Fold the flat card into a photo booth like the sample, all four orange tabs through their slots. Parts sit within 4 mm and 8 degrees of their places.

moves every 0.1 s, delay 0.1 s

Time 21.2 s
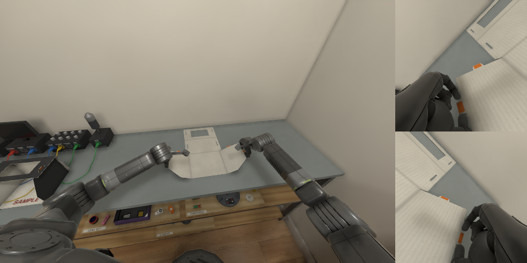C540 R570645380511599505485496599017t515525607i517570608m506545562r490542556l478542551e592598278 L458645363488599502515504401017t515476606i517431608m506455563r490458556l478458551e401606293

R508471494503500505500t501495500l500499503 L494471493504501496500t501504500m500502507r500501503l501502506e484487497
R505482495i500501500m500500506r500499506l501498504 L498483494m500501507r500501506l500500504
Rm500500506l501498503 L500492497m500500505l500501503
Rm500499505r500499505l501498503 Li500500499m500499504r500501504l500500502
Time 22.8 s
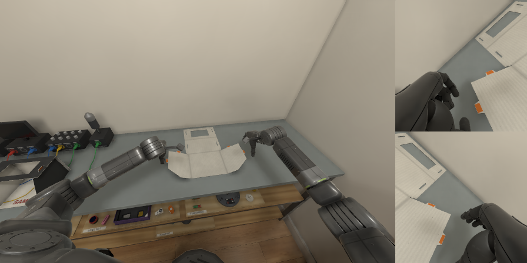C540 R572636379506599508485493599096t515488623i521603625m504605625r487603622l472600605e596597276 L456636362492600506514507401024t516481607i516425607m506456574r490460566l479461559e397602292

R503499489497508508500t500516501i500489500m500488500r500489500l500490504 L498499509500500498500t499511511i499488512
R505500485495512512500t500514501i500488500m500489500r500489500l500488503 L497499513501501498500t499513515i499484517
R505499484494514513500t500512500i500489500m500489500r500488500l500488501 L497498514501502498500t502516513i500486513
R505499485494514513500t500512500i500488500m500488500r500488500l499492499 L497499514500502497500t502517507i500485505
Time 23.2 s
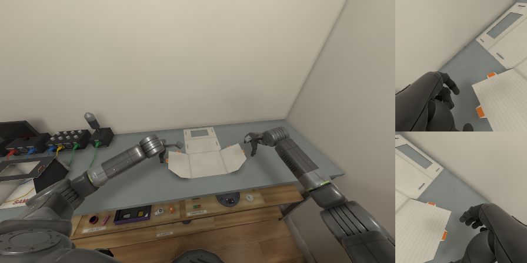C540 R573636375496600503497496600074t515504624i521591625m504593626r487593622l473585610e598599274 L455636366494600506513507401045t515493620i515409623m506456574r490460566l479461559e397602293

R504500486494514513500t500513500i500488500m500488500r500488500 L497499514500501497500t502516502i500488500
R504500488494513513500t500511500i500489500m500488500r500488500l499494499 L497499513500501497500t500509500i500491499
R504500488494513513500t500510500i500488500m500488500r500488500l500489500e505502494 L498499512501502497500t498505499
R504500489494513513500t500509500i500488500m500488500r500488500l500488500 L498500511501502497500
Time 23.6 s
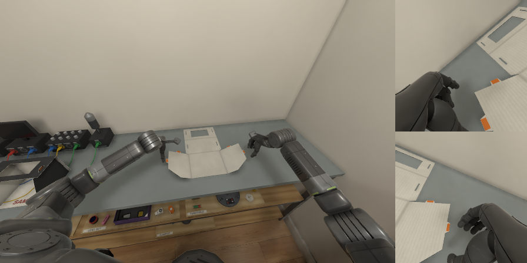C540 R574636370478598498516506598045t515518625i521577626m504578626r488578622l472576609e599601271 L454636371499600506512506401070t517511624i515396624m506456574r490460566l479461559e397601294

R504500490494514512500t500509500i500488500m500487500r500488500l500495500 L497500511500501498500
R504501490495514513500t500509500i500494500m500494500r500495500l500497500 L497500510500501498500
R504502491495513513500t500504500i500496500m500495500r500495500 L498500510500501497500
R504502492494513513500t500500499m500499500r500498500 L498501509500502497500
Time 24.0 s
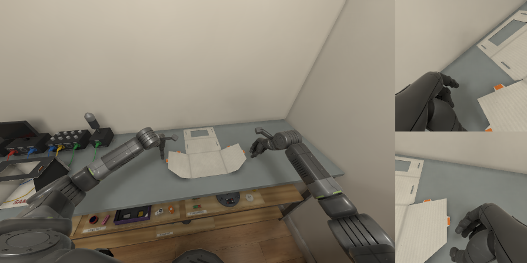C540 R575637366460592496533518593022t515528625i521565626m504565626r487566622l472567609e601603268 L453637376502600506510506401071t515512623i515395624m506456574r490460566l479461559e397601294

R503501493494513513500t500504499i500496499m500497499 L498500509500502497500
R502502493494514513500t500502500i500499500m500499500 L498501509
R502502494495513512500 L498501508501501498500
R502502494494513512500 L499502507501501497500
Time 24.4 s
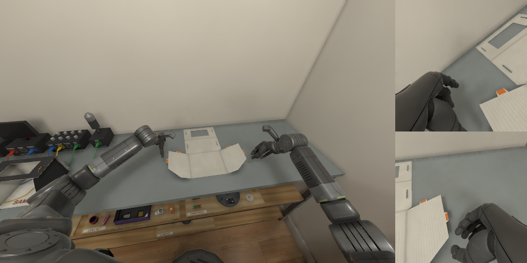C540 R575637364444583498545532584017t515531624i521562625m504563625r488564622l472566609e600605266 L452637380506600505508505400071t515512623i515395624m506456574r490460566l479461559e398600295

R503503494494513512500i500501500 L498502506500502497500
R503502495494514513500 L499502506500502497500
R502503495494513513500 L499501506500501497500
R502503496495513513500 L499502505500501497500
